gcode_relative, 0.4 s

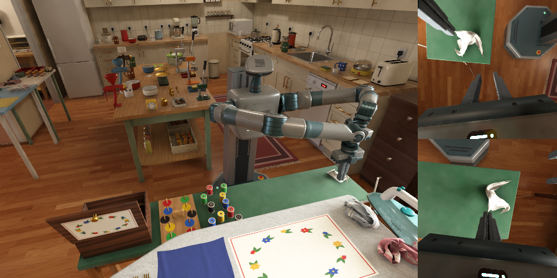R 600 228 847, 1 7 -100, 11 99 7, 2. L 477 362 881, 2 -14 -99, -98 -19 1, 36. Base. Camera 1238 -615 1633, -81 22 -54, 28 96 -3

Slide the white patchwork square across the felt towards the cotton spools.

T1 G91 G1 X-6.3 Y-19.7 Z9.8 A0.7 B0.8 C-12.6 S0.0
